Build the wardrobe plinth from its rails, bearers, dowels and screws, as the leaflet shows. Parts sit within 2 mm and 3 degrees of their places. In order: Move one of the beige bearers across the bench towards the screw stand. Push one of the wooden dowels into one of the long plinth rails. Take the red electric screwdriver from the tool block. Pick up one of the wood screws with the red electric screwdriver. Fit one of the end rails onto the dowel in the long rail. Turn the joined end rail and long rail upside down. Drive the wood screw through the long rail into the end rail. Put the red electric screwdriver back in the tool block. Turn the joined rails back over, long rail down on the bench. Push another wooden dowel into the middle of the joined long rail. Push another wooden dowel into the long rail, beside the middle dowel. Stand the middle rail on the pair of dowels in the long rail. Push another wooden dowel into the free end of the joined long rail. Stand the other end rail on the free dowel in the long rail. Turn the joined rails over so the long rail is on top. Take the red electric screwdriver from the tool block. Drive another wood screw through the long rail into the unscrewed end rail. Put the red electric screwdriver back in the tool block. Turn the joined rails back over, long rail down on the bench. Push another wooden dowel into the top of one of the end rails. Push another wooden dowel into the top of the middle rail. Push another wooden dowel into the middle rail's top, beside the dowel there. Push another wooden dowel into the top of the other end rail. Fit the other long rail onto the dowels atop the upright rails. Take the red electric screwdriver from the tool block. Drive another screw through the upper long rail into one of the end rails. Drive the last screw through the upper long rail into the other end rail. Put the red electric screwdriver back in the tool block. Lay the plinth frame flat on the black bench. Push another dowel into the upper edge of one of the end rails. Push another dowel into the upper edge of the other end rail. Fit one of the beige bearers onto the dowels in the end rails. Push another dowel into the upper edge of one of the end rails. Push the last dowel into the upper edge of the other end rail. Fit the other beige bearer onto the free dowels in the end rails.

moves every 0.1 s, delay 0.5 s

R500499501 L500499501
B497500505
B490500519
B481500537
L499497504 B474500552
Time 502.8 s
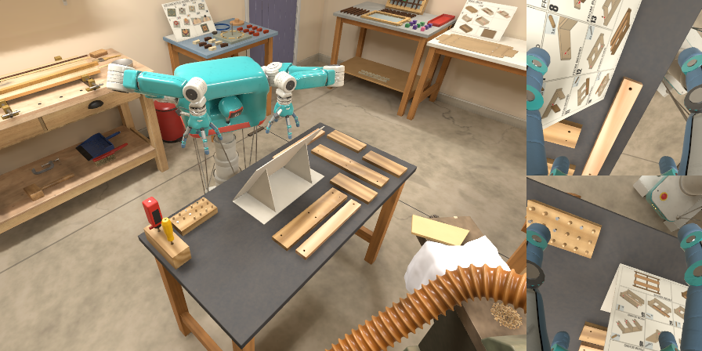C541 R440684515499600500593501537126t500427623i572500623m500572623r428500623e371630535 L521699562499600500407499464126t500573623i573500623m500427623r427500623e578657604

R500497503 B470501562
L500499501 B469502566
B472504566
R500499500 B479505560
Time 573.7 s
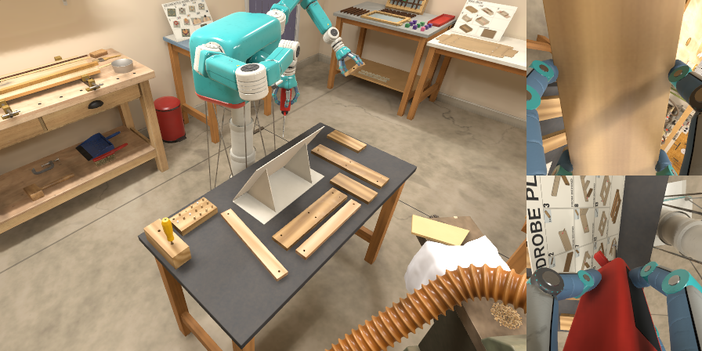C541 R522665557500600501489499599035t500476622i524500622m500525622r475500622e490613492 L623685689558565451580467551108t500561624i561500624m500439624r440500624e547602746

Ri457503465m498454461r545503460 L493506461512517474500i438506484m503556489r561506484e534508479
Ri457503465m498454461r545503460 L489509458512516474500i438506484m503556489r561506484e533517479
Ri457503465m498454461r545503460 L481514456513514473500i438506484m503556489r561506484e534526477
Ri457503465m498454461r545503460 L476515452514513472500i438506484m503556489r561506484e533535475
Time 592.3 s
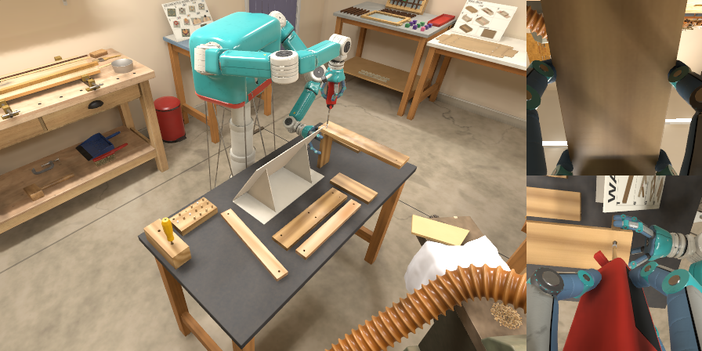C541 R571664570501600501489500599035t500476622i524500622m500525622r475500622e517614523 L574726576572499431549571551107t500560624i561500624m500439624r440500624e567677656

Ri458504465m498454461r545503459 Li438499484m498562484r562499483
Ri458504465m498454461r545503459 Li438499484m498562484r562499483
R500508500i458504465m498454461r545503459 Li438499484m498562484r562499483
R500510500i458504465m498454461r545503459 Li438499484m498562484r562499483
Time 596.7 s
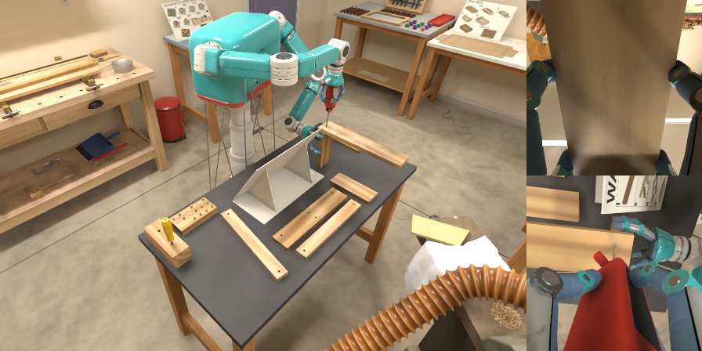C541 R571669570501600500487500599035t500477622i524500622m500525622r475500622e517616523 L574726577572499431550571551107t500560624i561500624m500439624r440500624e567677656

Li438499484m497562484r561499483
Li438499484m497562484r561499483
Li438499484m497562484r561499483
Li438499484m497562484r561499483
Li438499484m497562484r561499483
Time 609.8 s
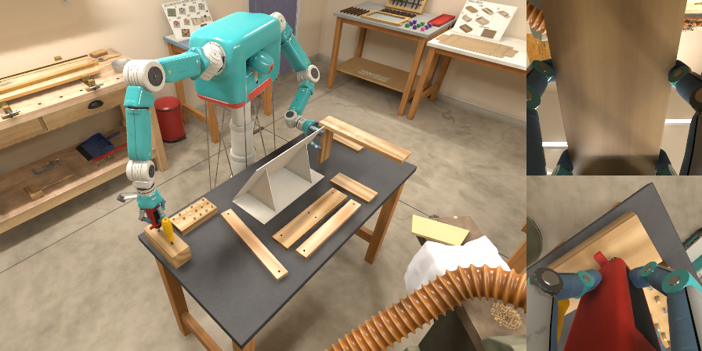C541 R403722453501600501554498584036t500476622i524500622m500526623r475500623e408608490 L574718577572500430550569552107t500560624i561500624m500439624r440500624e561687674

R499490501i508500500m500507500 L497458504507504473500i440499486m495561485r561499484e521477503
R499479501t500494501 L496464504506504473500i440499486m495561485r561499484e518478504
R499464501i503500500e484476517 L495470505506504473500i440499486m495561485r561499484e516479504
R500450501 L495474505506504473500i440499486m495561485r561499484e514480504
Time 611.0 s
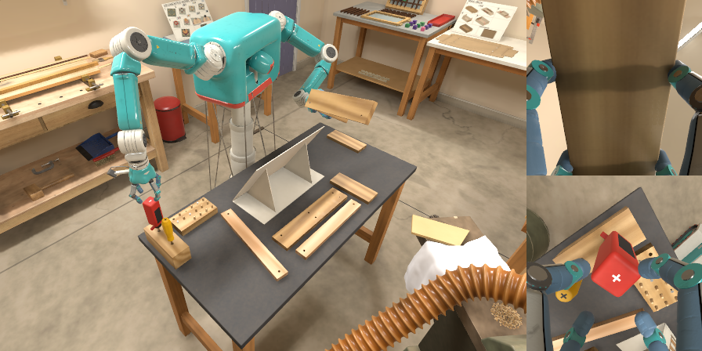C541 R403690453501600501554499584058t500465623i535500623m500536623r465500623e397589507 L568679582536466413582468547108t500560624i561500624m500439624r440500624e583661680

L491502512500505474500i439499486m495561485r561499484e504489504
L491505513500505474500i439499486m495561485r561499484e503491503
L492508514499505474500i439499486m495561485r561499484e502493503
L492511515498506474500i440499486m495561485r561499484e502494502
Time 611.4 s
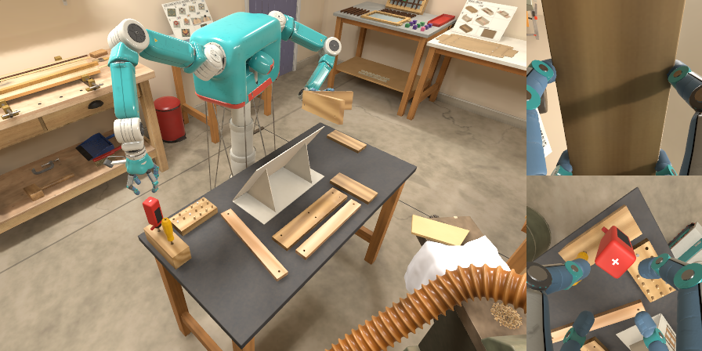C541 R403685453501600501554499584058t500465623i535500623m500536623r465500623e396587509 L564676585516462409565435539108t500560624i561500624m500439624r440500624e587653682

L492514517498507475500i440499486m495561485r561499484e501497501
L492517518497507475500i440499486m495561485r561499484e501497501
L493520520496507475500i440499486m495561485r561499484
L493524521496508476500i440499486m495561485r561499484
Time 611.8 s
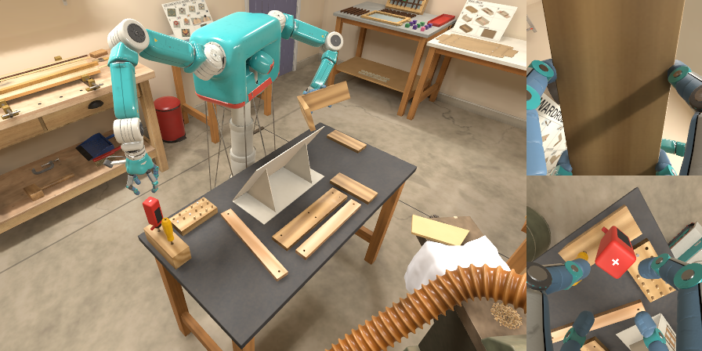C541 R403685453501600501554499584058t500465623i535500623m500536623r465500623e396587509 L560680591493463407536412532108t500560624i561500624m500439624r440500624e589648685

L494528523496508476500i440499486m495561485r561499484
L495532524495509476500i440499486m495561485r561499484
L497540526495510477500i440499486m495561485r561499484
L498547528494511478500i440499486m495561485r561499484
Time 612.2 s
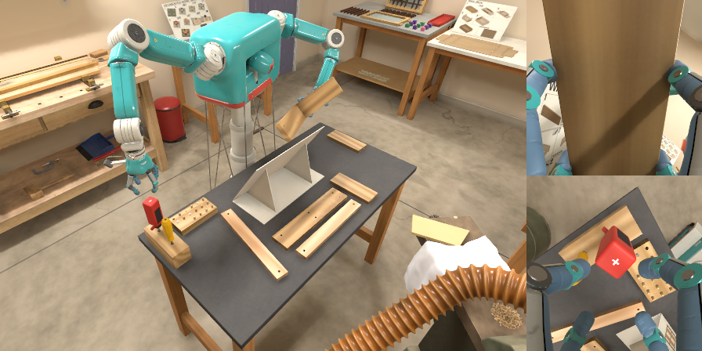C541 R403685453501600501554499584058t500465623i535500623m500536623r465500623e396587509 L557687598472469409507405531108t500560624i561500624m500439624r440500624e589646686

L499551528494511479500i440499486m495561485r561499484e490528489
L499550527494510480500i440499486m495561485r561499484e489529489
L499541523495509484500i440499486m495561485r561499484
L499530517496507489500i440499486m495561485r561499484
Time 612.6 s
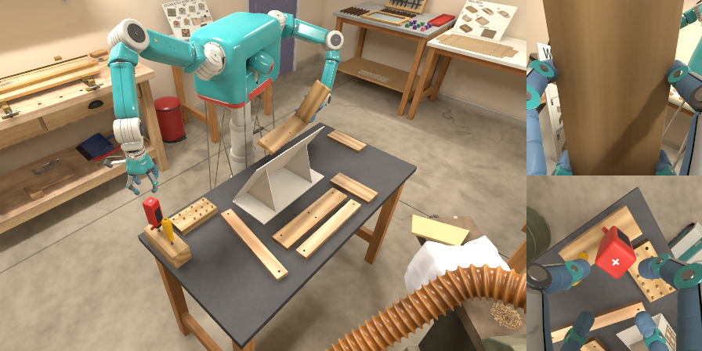C541 R403685453501600501554499584058t500465623i535500623m500536623r465500623e396587509 L554701608450480416475410536107t500560624i561500624m500439624r440500624e589647686

L499516509497503494500i440499486m495561485r561499484
L499505503i440499486m495561485r561499484
L500498500498500501500i440499486m495561485r561499484
L500497500498500503500i440499486m495561485r561499484
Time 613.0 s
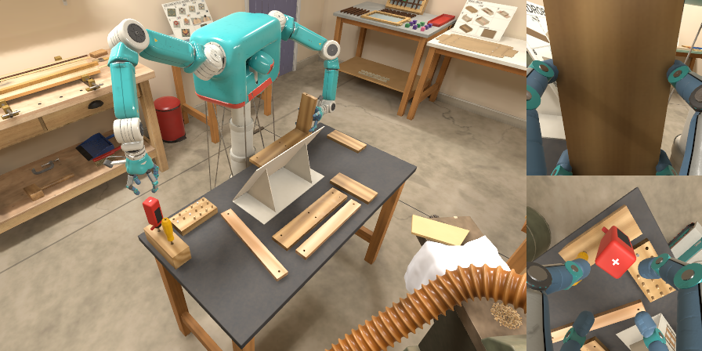C541 R403685453501600501554499584058t500465623i535500623m500536623r465500623e396587509 L554726622432496427453426548107t500560624i561500624m500439624r440500624e584659682

Li440499486m495561485r561499484
L498497500497500503500i440499486m495561485r561499484
L499497500i440499486m495561485r561499484
Li440499486m495561485r561499484
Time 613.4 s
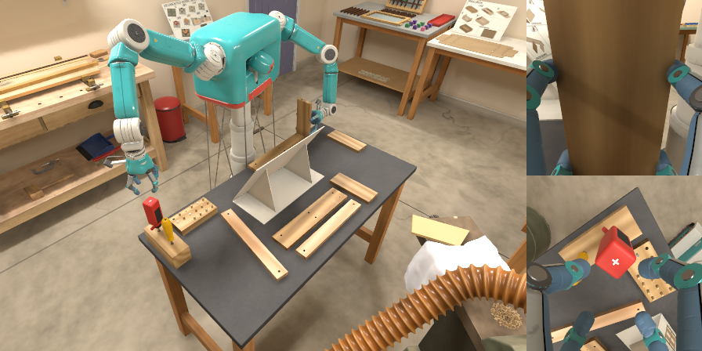C541 R403685453501600501554499584058t500465623i535500623m500536623r465500623e396587509 L554731624429500429449430550107t500560624i561500624m500439624r440500624e583661681

Li440499486m495561485r561499484
Li440499486m495561485r561499484
Li440499486m495561485r561499484
R498499500 Li440499486m495561485r561499484
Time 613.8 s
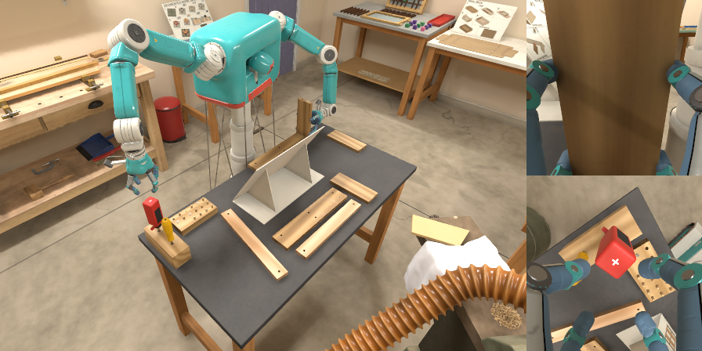C541 R403685453501600501554499584058t500465623i535500623m500536623r465500623e396587509 L554731624429498429451430551107t500560624i561500624m500439624r440500624e583662681

Li440499486m495561485r561499484
L499497500498500502500i440499486m494561485r561499484
Li440499486m494561485r561499484
Li440499486m494561485r561499484
L499500500i440499486m494561485r561499484
L499507500i440499486m494561485r561499484
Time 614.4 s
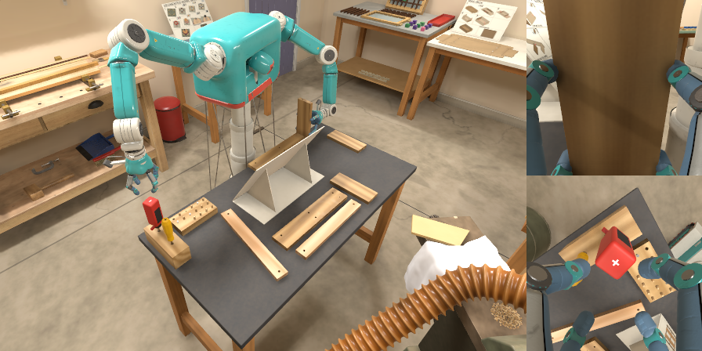C541 R402685453501600501554499584058t500465623i535500623m500536623r465500623e396587509 L554731624429498429451430551107t500560624i561500624m500439624r440500624e583662681

L500512500i440499486m494561485r561499484
L500513501i440499486m494561485r561499484
L500511500i440499486m494561485r561499484
L499510500i440499486m494561485r561499484
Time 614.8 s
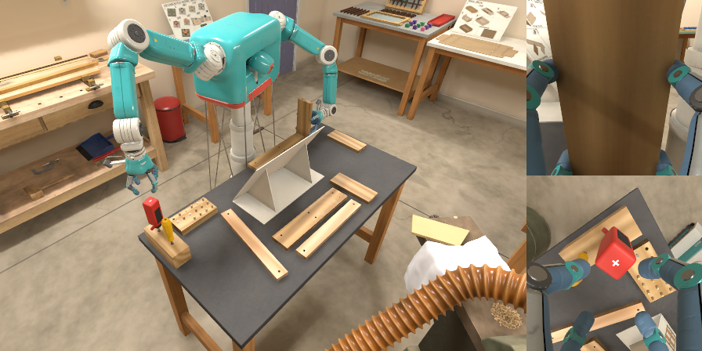C541 R402685453501600501554499584058t500465623i535500623m500536623r465500623e396587509 L554731624429498429451430551107t500560624i561500624m500439624r440500624e583662681

L499507500i440499486m494561485r561499484
L498503500i440499486m494561485r561499484
Li440499486m494561485r561499484
Li440499486m494561485r561499484
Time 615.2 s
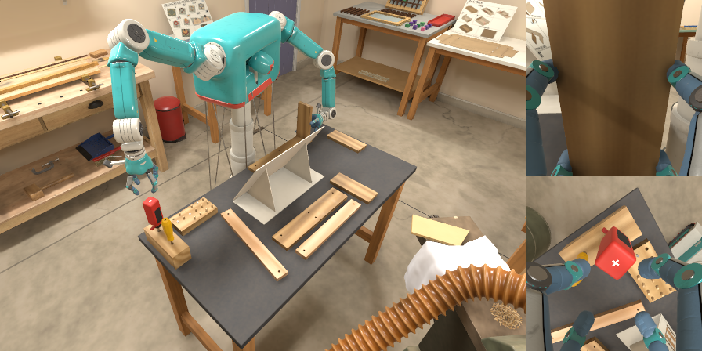C541 R402685453501600501554499584058t500465623i535500623m500536623r465500623e396587509 L554737624429497429451430552107t500560624i561500624m500439624r440500624e578670679

Li440499486m494561485r561499484
R501500504500498500500t500505500i495500500m500495500r506500500 L498503501501500498500t499472500i458499497m497543496r543499496
R505505513500492500500t500511500i489500500m500489500r512500500 L499503501t500493501i490500501m499510501r510500501
R509510524500485500500t500511500i489500500m500489500r512500500 L499503502t500501500i501500500m500499500r499500500
R513516536500478500500t500512500i489500500m500488500r512500500 L500503502t500502500i502500500m500498500r498500500
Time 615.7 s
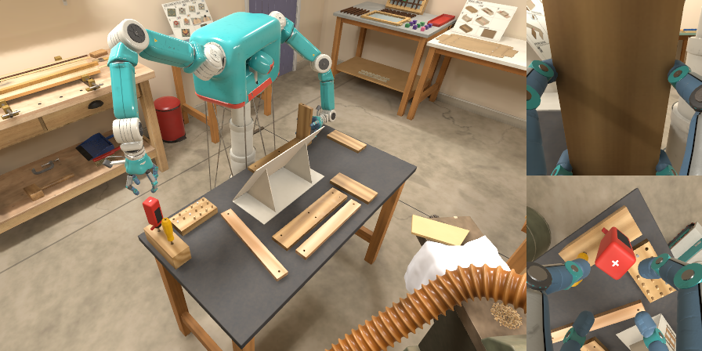C541 R402685453501600501554499584058t500465623i535500623m500536623r465500623e396587509 L554739624429496430452429552107t500560624i561500624m500439624r440500624e576672678

R517520543500472500500i490500500m500489500r505500500 L502502504t500503500i502500501m500498501r497500501
R517521543500469500500i495500500m500495500r505500500 L508500510t500505500i503500501m500496501r496500501
R515522540500468500500t500503500i495500500m500495500r504500500 L514495516t500511499i507500500m500493500r491500500
R514523534500468499500t500505498i493500497m500493497r509500497 L516483519t500508499i507500499m500494499r493500499
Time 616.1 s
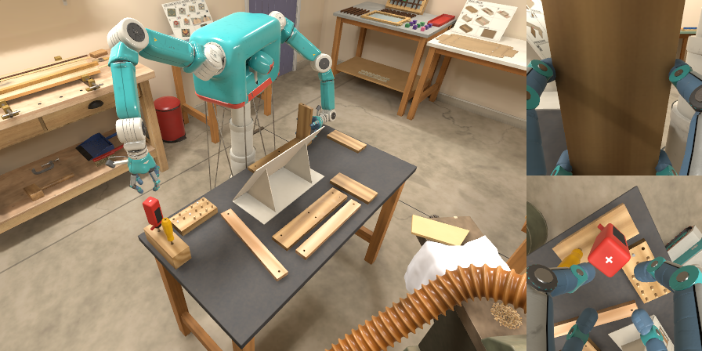C541 R405688459501600501543499590040t500474623i527500623m500528623r474500623e395586511 L554739624429497430452429552112t500562624i564500623m500437624r438500624e577672678

R512523528500468499500t500501500i499500500m500499500r501500500 L515474516t500503499i504500499
R509523523500468500500t500505498i493500497m500493497r508500497 L509472509500500499500
R507523520500468500500t500498501i502500501m500502501r498500501 L503477504
R506523515500468500500t500498501i502500501m500502501r498500501 L500487501
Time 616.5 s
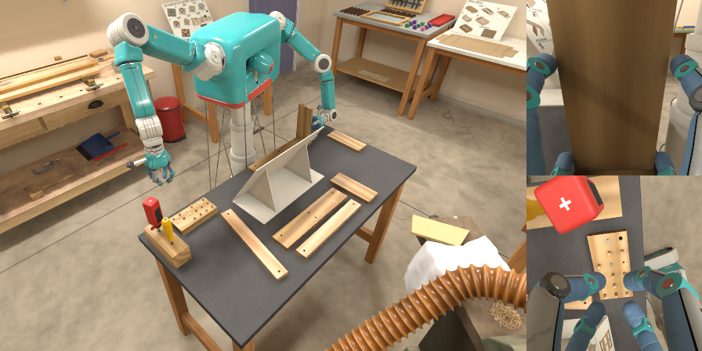C541 R412697477500600501500499600024t500482623i519500623m500519623r481500623e396584512 L558739628429497429451429551125t500570624i569500624m500431624r431500624e577672680

R504523511500468500500i503500502m500503502
R502523507500468500500t500500501
R500523502500468500500 L500499500
R498523495500468500500
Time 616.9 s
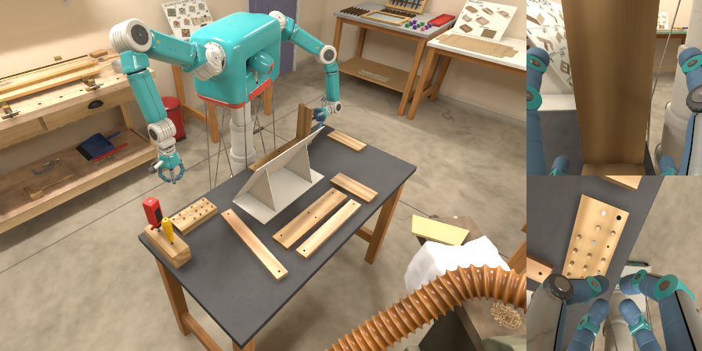C541 R416707486501600501458500591015t500486622i514500621m500514621r486500622e399586508 L562729632429498429451430551126t500573623i573500623m500428623r428500623e582663684

R496522490499469500500
R494521486499470500500
R493519484500472500500
R494515486500477500500
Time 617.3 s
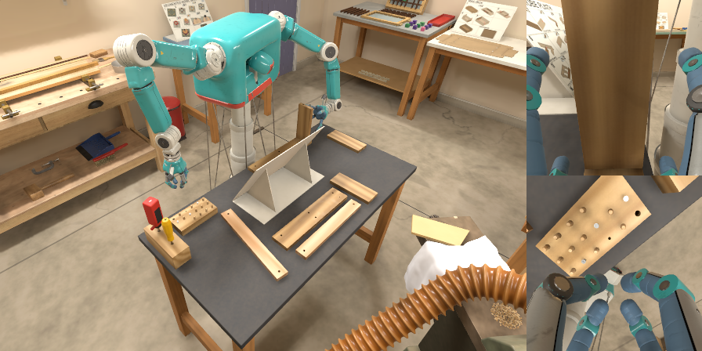C541 R418719490501600501417500556020t500483623i517500623m500517623r483500623e403595499 L562728632429498429451430551126t500573623i573500623m500428623r427500623e584660685

R496510490499484500500
R498505495499492500500
R499500498
hold
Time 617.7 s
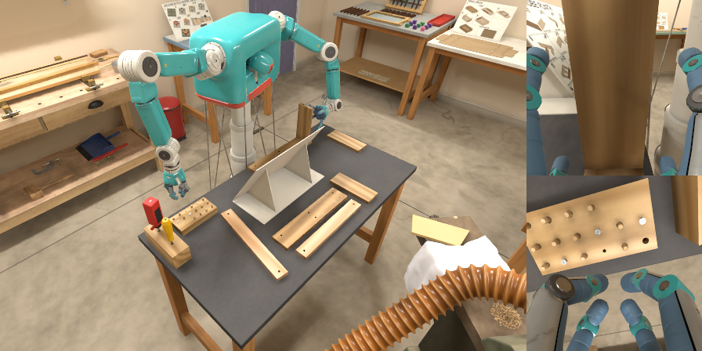C541 R416727485500600501402500519020t500484624i517500623m500517623r483500623e405602494 L562728632429498429451430551126t500573623i573500623m500428623r427500623e584660685

hold
R500509500
R501520500
R501528500
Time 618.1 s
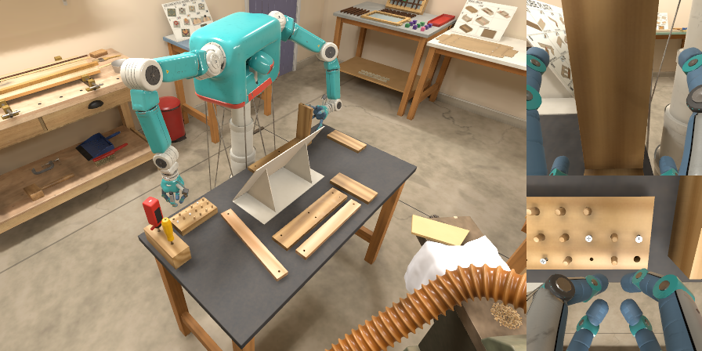C541 R415732482500600500400500499020t500484624i517500623m500517623r483500623e406607491 L562728632429498429451430551126t500573623i573500623m500428623r427500623e584660685

R500532500e510531490
R500529500e507530493
R502521499500500500500e505522496
R499511501e500513499
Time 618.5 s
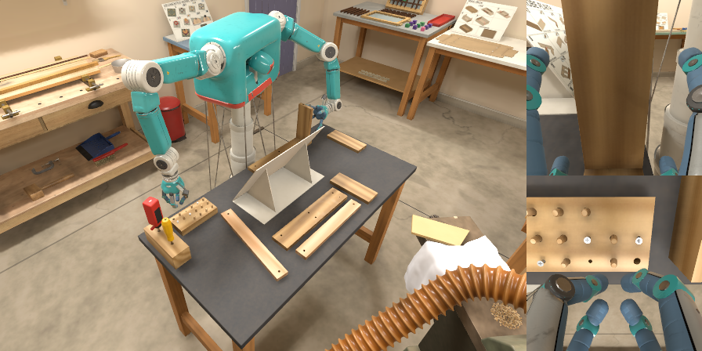C541 R415736482500600500400500499020t500484624i517500623m500517623r483500623e407611490 L562728632429498429451430551126t500573623i573500623m500428623r427500623e584660685

Re500504500
Rt500499500
hold
hold
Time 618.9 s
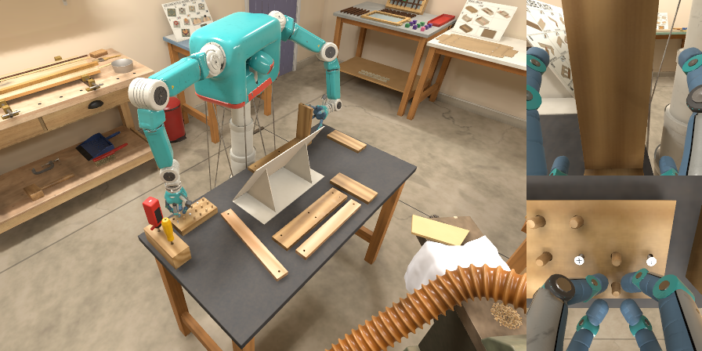C541 R415747482500600500400500500020t500484624i517500623m500517623r483500623e410621487 L562728632429498429451430551126t500573623i573500623m500428623r427500623e584660685

R500499499t500499500
Rt500499500
hold
R500498500
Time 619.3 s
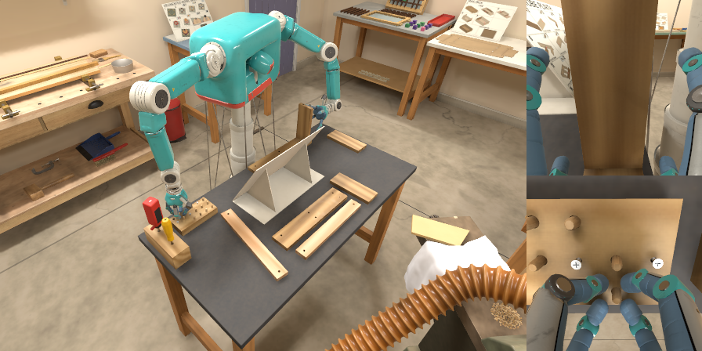C541 R415749482500600500400500500019t500484623i517500623m500516623r483500623e410624487 L562728632429498429451430551126t500573623i573500623m500428623r427500623e584660685

hold
hold
R500500500t500502500i497500500m500497500r502500500
Rt500505500i495500500m500495500r505500500
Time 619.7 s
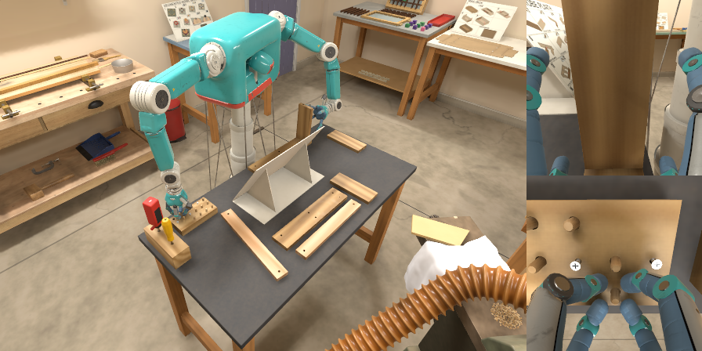C541 R415749481500600500400500500020t500483623i517500623m500516623r483500623e411624487 L562728632429498429451430551126t500573623i573500623m500428623r427500623e584660685

R500500500i495500500m500495500
R500501500t500505500i495500500m500495500r505500500
Rt500505500i495500500m500499500r505500500
R501500500t500505500i495500500m500501500r505500500
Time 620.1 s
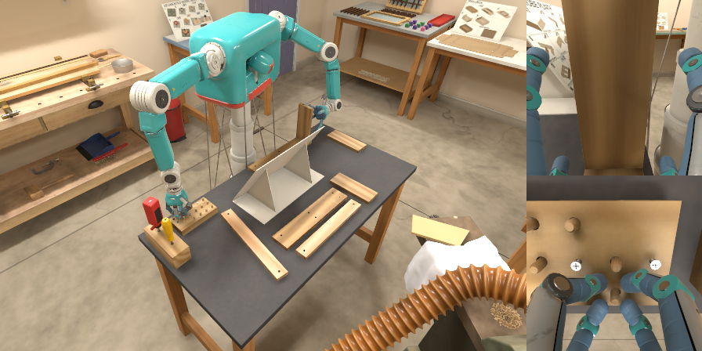C541 R415749481500600500400500500019t500483623i516500623m500516623r484500623e411624487 L562728632429498429451430551126t500573623i573500623m500428623r427500623e584660685

R501489500t500505500i494500500r505500500
R502475501t500505500i499500500r501500500
R510465504t500503498i494500496m500494497r506500496
R521462508t500507495i487500492m500486493r513500492
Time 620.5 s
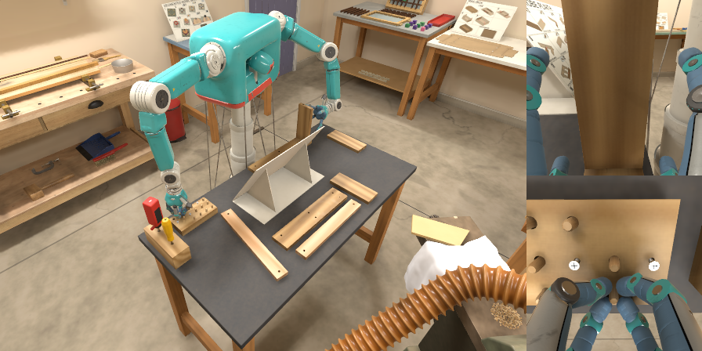C541 R415749481500600500400500500010t500489623i511500623m500512623r488500623e411624487 L562728632429498429451430551126t500573623i573500623m500428623r427500623e584660685

R535468513t500511492i481500487m500479488r519500487
R547475517
R550479518501501500500
R546482517t500509494r517500489
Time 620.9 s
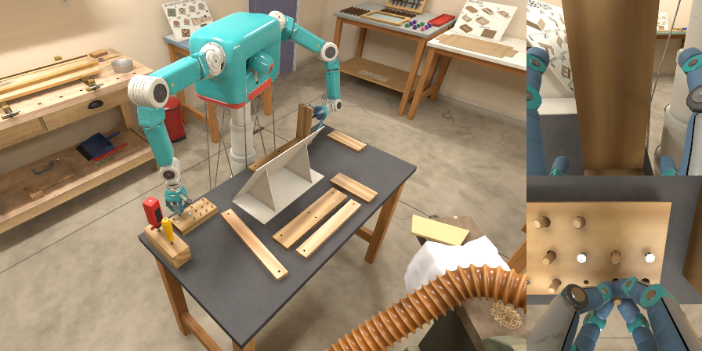C541 R416742481500600500400500500006t500494624i509500624m500514624r491500624e410619487 L562728632429498429451430551126t500573623i573500623m500428623r427500623e584660685

R536486513t500510493
R525489509
R513494505m500480488
hold
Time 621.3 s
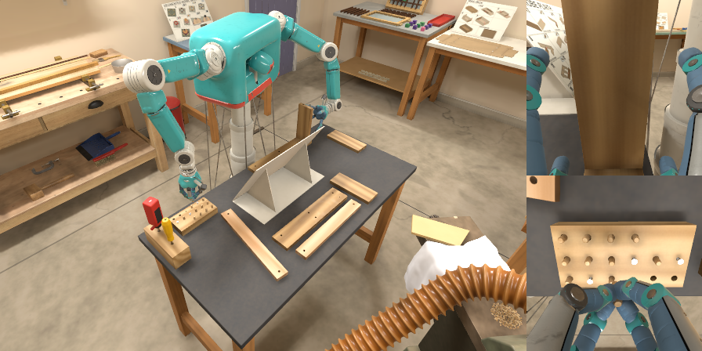C541 R436728488500600500400500500003t500495622i507500623m500512623r493500622e409608490 L562728632429498429451430551126t500573623i573500623m500428623r427500623e584660685

hold
hold
B496500502
B486500510
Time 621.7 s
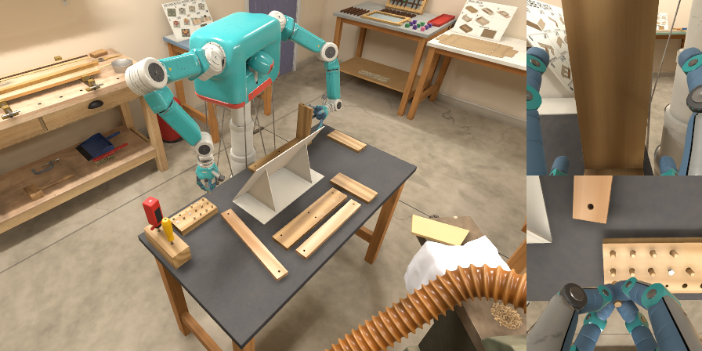C541 R447724492500600500400500500003t500496621i507500622m500512623r493500622e410608489 L562728632429498429451430551126t500573623i573500623m500428623r427500623e584660685

Ri483500489 B473500522
R497498502 B461499537
B450498548
L498498502500499500500 B443498554
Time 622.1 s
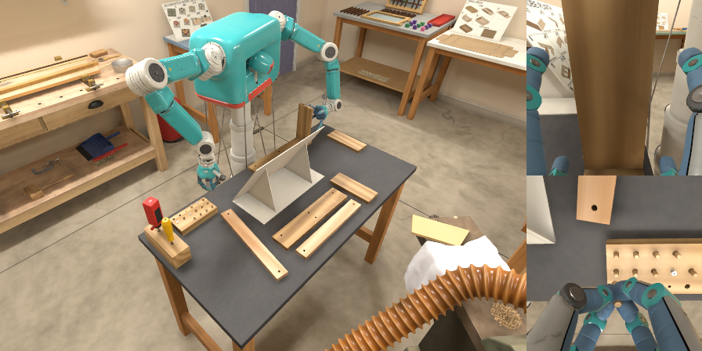C541 R447724492500600501400500500002t500496621i507500622m500512623r493500622e410608489 L562728632429498429451430551126t500573623i573500623m500428623r427500623e584660685

B441499558
B442499560
R501499499500499500500 B446499559
R501499500r516500490 B455500553
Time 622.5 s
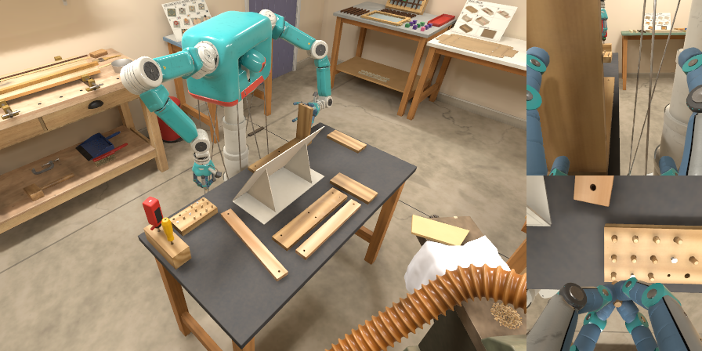C541 R440724498500600501400500494002t500496621i507500622m500512623r493500622e404608492 L546728645434498425448430548126t500573623i573500623m500428623r427500623e564660699

B468500545
B482500536
R503499499
L502499498
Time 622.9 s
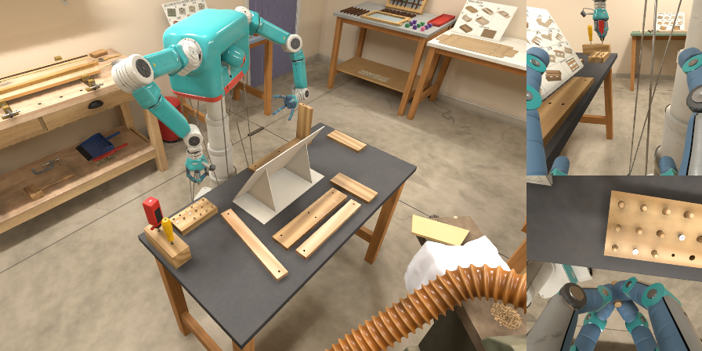C541 R434724505500600501401500483002t500496621i507500622m500512623r493500622e398608495 L523728662443498418443430542126t500573623i573500623m500428623r427500623e540660716

R498500499500501500500 L500499497500501500500
hold
Rt500511493i484500491r516500491
hold
